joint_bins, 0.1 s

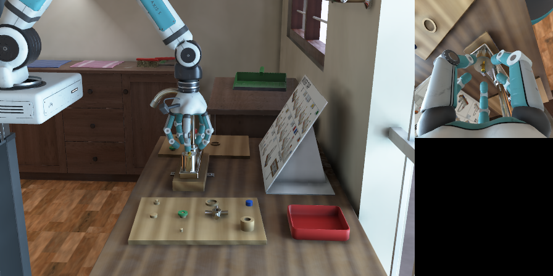R joints -7 28 118 0 34 -85, 517 54 930, 0 0 -100, -2 100 0, 55, tips 0 -35 147, 34 -11 146, 21 29 146, -21 29 146, -34 -11 147. Torso joints 736. Base. Camera 678 -1242 1352, -8 95 -30, 100 8 0

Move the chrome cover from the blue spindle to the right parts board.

128 132 128 128 125 128 89 128 128 128 128 128 128 128 128 128 128 128 128 128 128 128 128 128 128 128
